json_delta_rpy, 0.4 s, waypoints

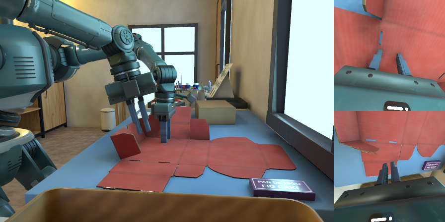R 518 -167 107, 27 0 -96, 91 32 25, 9. L 524 76 15, 0 0 -100, -3 -100 0, 39. Base. Camera 690 -740 250, -19 97 -17, 98 19 -1

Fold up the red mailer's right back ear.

{"right": {"position": {"x": 56.7, "y": -29.7, "z": -20.0}, "rotation": {"roll": 5.8, "pitch": 10.3, "yaw": -44.8}, "grip": 0.00}, "left": {"position": {"x": 0.0, "y": 0.0, "z": -15.8}, "rotation": {"roll": 0.3, "pitch": 0.5, "yaw": 0.1}}, "base": {"forward": -0.4, "left": 0.2, "turn_left": 0.0}}
